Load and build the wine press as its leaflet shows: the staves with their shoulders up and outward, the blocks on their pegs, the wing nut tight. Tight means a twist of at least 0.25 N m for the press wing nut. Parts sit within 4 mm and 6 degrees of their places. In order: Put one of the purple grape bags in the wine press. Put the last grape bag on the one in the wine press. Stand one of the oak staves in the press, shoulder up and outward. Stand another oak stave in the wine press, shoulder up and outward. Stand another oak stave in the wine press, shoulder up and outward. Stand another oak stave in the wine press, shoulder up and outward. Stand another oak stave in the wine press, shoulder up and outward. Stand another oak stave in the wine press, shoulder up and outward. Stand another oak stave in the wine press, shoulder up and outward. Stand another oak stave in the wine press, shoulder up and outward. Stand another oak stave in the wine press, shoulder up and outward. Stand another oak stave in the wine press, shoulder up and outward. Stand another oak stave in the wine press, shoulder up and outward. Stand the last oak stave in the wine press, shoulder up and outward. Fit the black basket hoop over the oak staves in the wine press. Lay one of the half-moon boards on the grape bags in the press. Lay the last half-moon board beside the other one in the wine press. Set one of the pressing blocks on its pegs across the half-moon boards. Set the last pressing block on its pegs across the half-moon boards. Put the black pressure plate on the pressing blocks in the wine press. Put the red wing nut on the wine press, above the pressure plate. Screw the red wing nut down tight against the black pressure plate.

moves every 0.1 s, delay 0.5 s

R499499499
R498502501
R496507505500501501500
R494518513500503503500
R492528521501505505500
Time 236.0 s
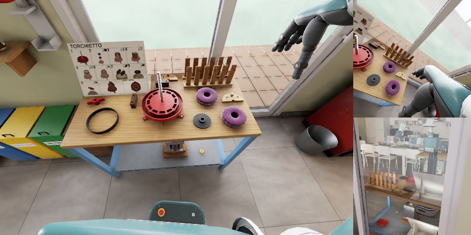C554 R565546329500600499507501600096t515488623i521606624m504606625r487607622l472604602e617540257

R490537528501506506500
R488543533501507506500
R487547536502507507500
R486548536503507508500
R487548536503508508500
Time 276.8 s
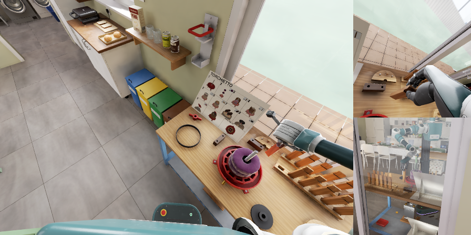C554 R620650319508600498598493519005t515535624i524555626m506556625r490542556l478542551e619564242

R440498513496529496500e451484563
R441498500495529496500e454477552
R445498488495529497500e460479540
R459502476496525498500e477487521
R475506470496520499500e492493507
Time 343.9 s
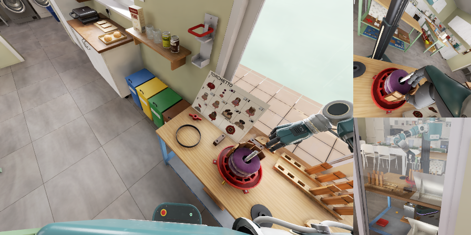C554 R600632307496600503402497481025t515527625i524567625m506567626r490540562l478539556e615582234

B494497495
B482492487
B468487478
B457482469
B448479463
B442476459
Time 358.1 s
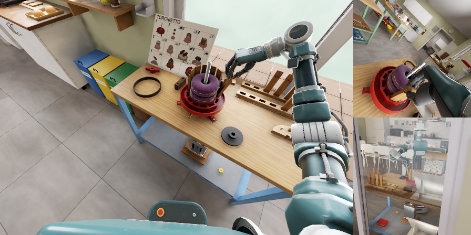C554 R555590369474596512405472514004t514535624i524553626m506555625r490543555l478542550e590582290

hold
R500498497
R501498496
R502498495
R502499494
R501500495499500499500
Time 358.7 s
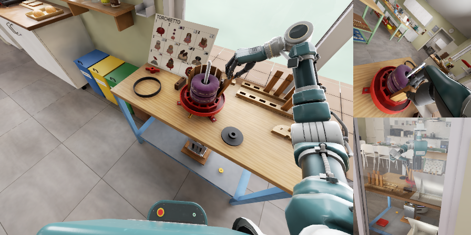C554 R555590369474596512405472514005t515535624i524554626m506555625r490543555l478542550e590582290

R498500498499500498500
R493500502498499496500
R489500504496499493500
R486500506495499491500
R486501508495500491500
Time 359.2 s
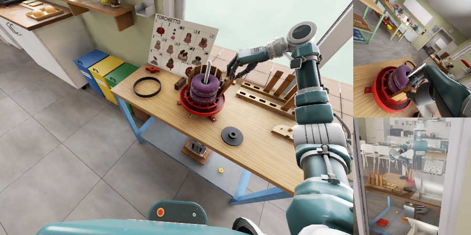C554 R557590368474596512405473514005t515535624i524554626m506555625r490543555l478542550e591582288

R486502508495500491500
R487503507496500492500
R489503505497500494500
R492502503498500495500
R496501501
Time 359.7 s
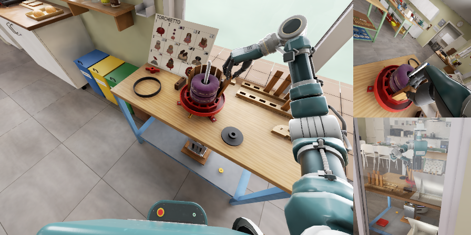C554 R553590370484599506402483514005t515535624i524554626m506555625r490543555l478542550e589579292

hold
R498500499500500500500
R498499499
hold
R498503499499499500500
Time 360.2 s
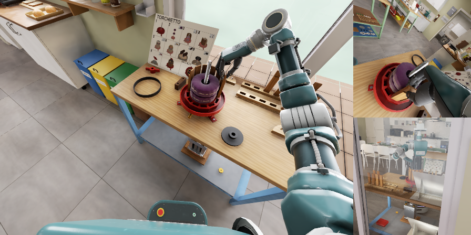C554 R549592373496600499401496515005t515535624i524554626m506555625r490543555l478542550e583575298

R498506499499498500500
R498506499499498500500
hold
R499500499
hold
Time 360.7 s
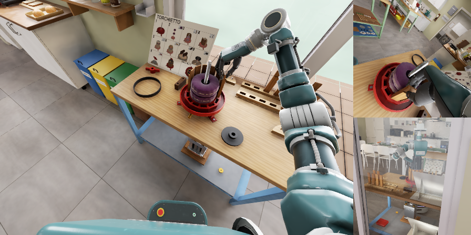C554 R548592373496600499401496515005t515535624i524554626m506555625r490543555l478542550e583575299

hold
Rt500505499i499497499m500497499
R499500499t500501500i500499500m500499500
Rt500499500i500501500m500501500
R499498499t500499500i500502500m500502500
R499492499t500498500i500503500m500503500
R499485499t500497500i500503500m500503500
R502474499500503499500t500492500i500511500m500509500r500498504l500499503
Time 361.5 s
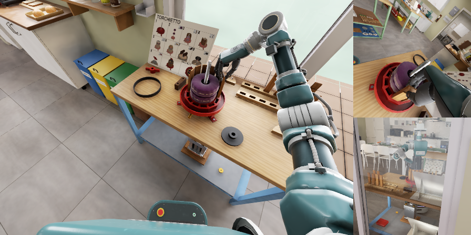C554 R548594373496600497401496512005t515534624i524554626m506555625r490543555l478542550e582575299

R509467501500507499500t501494500
R527477506500520499500t501498500r500498507l501498506
R544494510500533500500r500500504l501499503
R554506512500540500500r500500504
R554507513501541499500l500500502
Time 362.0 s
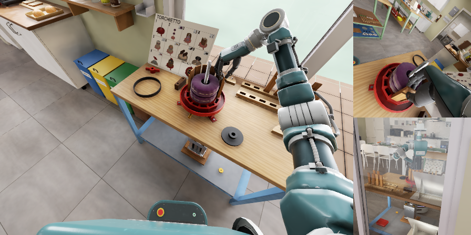C554 R548592373496600498401496513011t514531625i524557626m506558626r490543555l478542550e581574300

R552507514500541499500i499500499r500500502
R552507514500541499500r500500502e518500483
R553508514500541499500l500500502
R554508513500541498500r500499501
R553508513500541498500r500499501
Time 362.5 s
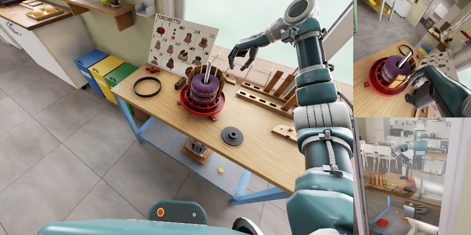C554 R565584377496600498414497552024t515527625i524567626m506566626r490541563l479540556e589571295

R553507514500541499500
R553507514500541499500
R552508514500540499500
R546509512500536498500
R537510510499529498500
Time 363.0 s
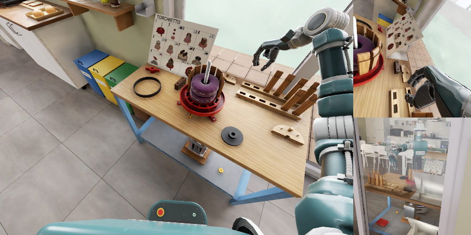C554 R593588385497600500471499596024t515527625i523567625m506566626r490541566l478540559e597571287

R522512505499518499500
R507513501
R500509499
hold
hold
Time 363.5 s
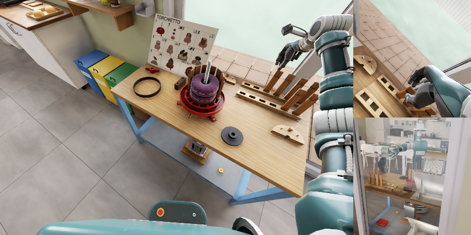C554 R620593392497600501540500592024t515527625i523567625m506566626r490540566l478540559e595567291

hold
hold
R498502498500501499500t500504499i500498500m500496499
R497507499500502499500t500506499i500496500m500494499
R498513499500502499500t500505500
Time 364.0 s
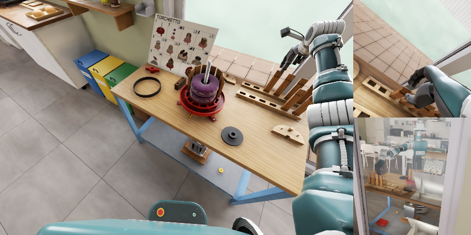C554 R627598394498600500554501584024t515527625i523567625m506566626r490540566l478540559e592565294

R498517499t500503500i500496500m500496500
R498515498500501500500t500503500i500496500m500496500
R498510498t500504500i500496500m500496500
R498504498i500496500m500496500
Rt499504500i500496500m500496500
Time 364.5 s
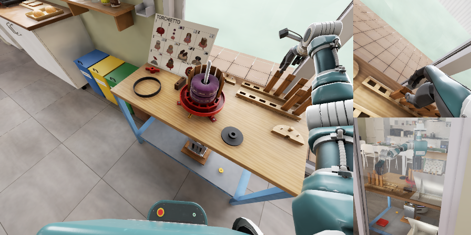C554 R626599394499600500555500583018t515530624i523565625m506563625r490540566l478540559e592566294

Rt499499500i500495500m500501500
Rt500501500i500499500m500499500
Rt501506498i500499499m500497499r500500499
Rt501512497i499498499m500495498r500500497l501500498
Ri499497499
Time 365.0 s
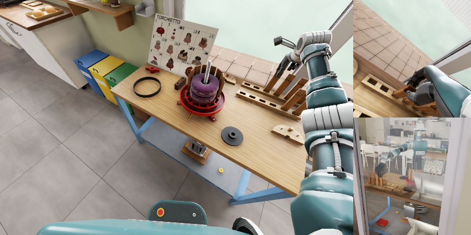C554 R626606394499600500557501582008t516535624i524559625m506557625r490540566l478540559e591569293

Ri499496499m500495498r500500497l501501497
R499497499i499495498r500500497
R499496499r500500497l500500498
R498493499r500500497l500500498
R498490498
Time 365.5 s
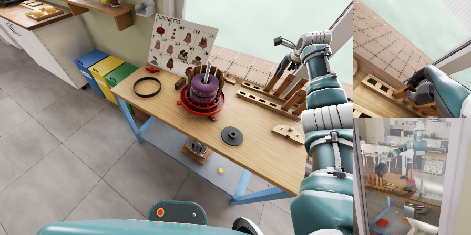C554 R626606394499600500557501582005t515536624i524557625m506556626r490540565l478540559e591569293

R499485498r500501497l500501498
R499477498501499500500
R498467498501498500500
R498453497501493499500r500501498l500501498
R498443497501487498500
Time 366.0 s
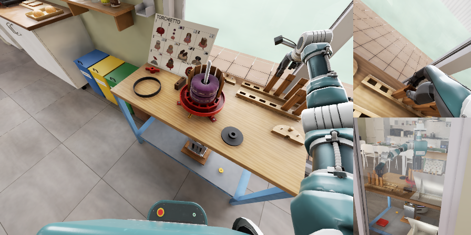C554 R626605394499600500556501583005t515537625i523557625m507556626r490540560l479540555e591569294

R499437497502483497500
R496438496503481497500i500496499m499494497r499501499
R487441492503479497500
R476447486503477498500
R462462479504477498500e517503484
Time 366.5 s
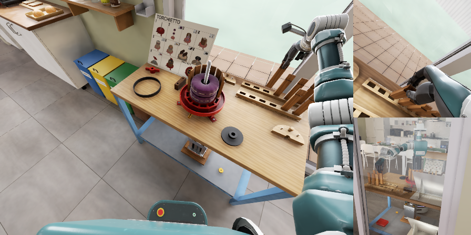C554 R626591394500600501553499585005t515537625i523557625m507556626r490541557l478541553e592563294

R451480473504478498500e521520479
R445494469503479499500e519528478
R443498469503480500500e514525482
R443500470503481500500
R442500470503481500500
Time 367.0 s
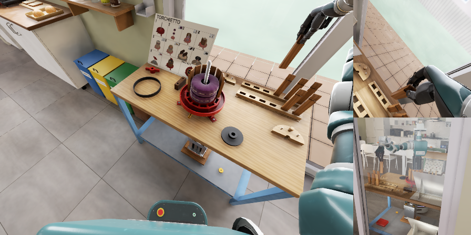C554 R622561391503600506520493598005t515537625i524557625m506556625r490542556l478542551e593550294

R443502469502481500500
R443501469502481501500
R443501470503481501500
R444503471503481501500
R447514472503478502500
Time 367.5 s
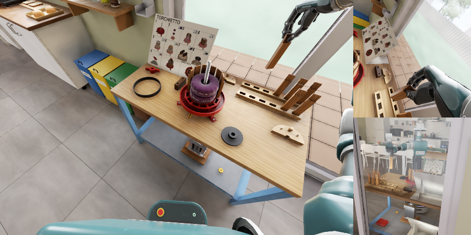C554 R595555378503599515483486597005t515536625i524557625m506556625r490542556l478542551e602562284

R453527475503476502500
R469544483503477502500
R484554491503479503500
R493556497502482503500
R494549501502487502500
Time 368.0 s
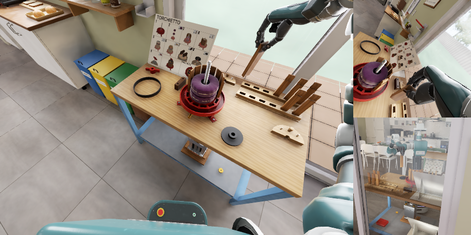C554 R566556363498598521451481585005t515536625i524557625m506556625r490542556l478542551e604570280

R493534503501492501500
R492520503
R495508501
R497502500
hold
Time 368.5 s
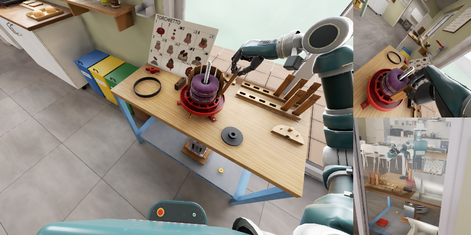C554 R552577356486596524424474559005t515536625i524557625m506556625r490542556l478542551e604584271

hold
Rt502510497m500495498r500501500
R498500499500497499500
R498500499500494499500
R498501500500495500500
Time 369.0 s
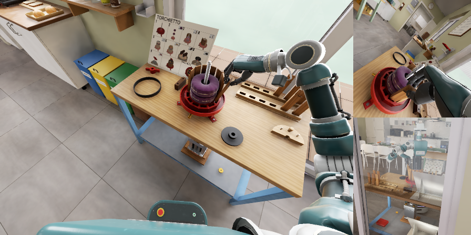C554 R550587357483596524420473554005t515536625i524557625m506556625r490542556l478542551e602589270

R499502499
R499503499
hold
R499501499
R499502499
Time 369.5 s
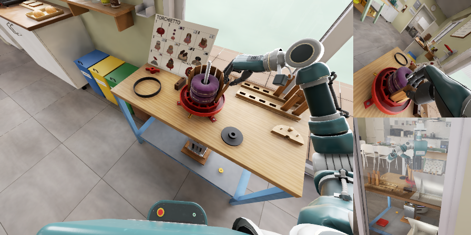C554 R550587357482596523417473550005t516536625i524557625m507556625r490543556l478542551e602589271

R499502499
R499502499500500499500
R499502499
R499499499500500500500
hold
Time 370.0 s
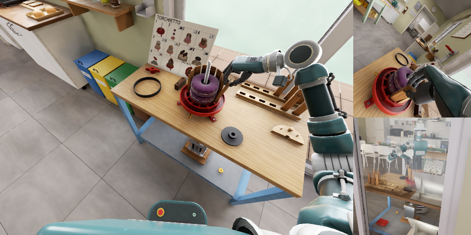C554 R550589357482596522417473549005t516536625i524557625m507556625r490543556l478542551e601590271

hold
hold
hold
hold
R499499497
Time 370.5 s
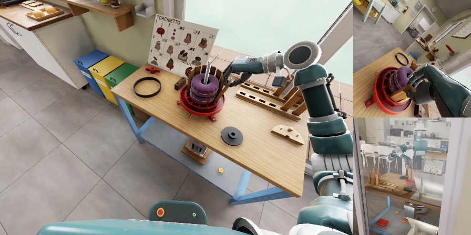C554 R550589357482596522417473549005t516536625i524557625m507556625r490543556l478542551e601590271

R499498496
R500498494
R500499493
R499500495499500499500
R497499498498500499500
R495500504496499498500
R493500509493499496500
R492500512492499495500
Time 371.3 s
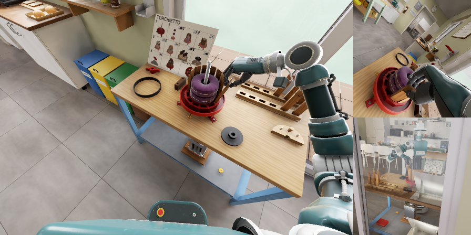C554 R550589356482596522417473549005t516536625i524557625m507556625r490543556l478542551e602590270

R492500513491499494500
R492503513491500495500
R492503513493500495500
R494503509494500496500
R496502506496500497500
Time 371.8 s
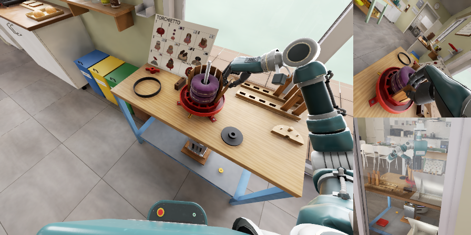C554 R549589357485598516416479550005t516536625i524557626m507555625r490543556l478542551e600588273

R497501503
hold
hold
hold
R499503500500499500500
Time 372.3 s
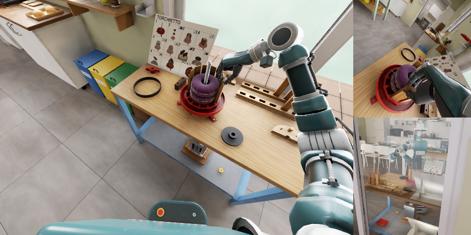C554 R546591363494600502414493551005t516536625i524557625m507556625r490543556l478542551e594583285

R499507500499499501500
R499507500
R499503499
R499500499t500510497i498495498m499496498
hold
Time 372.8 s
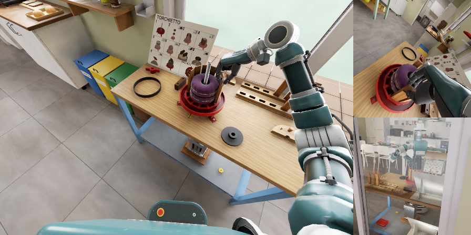C554 R546591364495600500414495551005t516536625i524557625m507556625r490543556l478542551e593583286

hold
R499500499t501505498i500498499m500498499
Rt501500500i501500500m501500500
Rt501499500i501501500m500501500
R499498499t500498500i500502500m500502500
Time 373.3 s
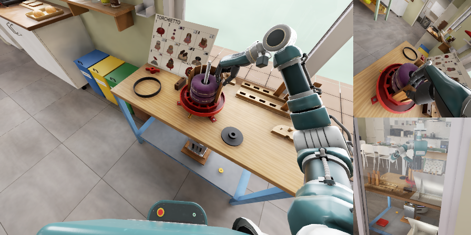C554 R546594364494600499414495550005t516536625i524557625m506556625r490543556l478542551e593584286

R499492499t500498500i500502500m500502500
R500484499t500497500i500503500m500503500
R505473499500503499500t500493500i500508500m500508500r500499504l501498502
R513467498500507499500t499493500m500508500l500499503
R532478497500517499500r500498507l501498505
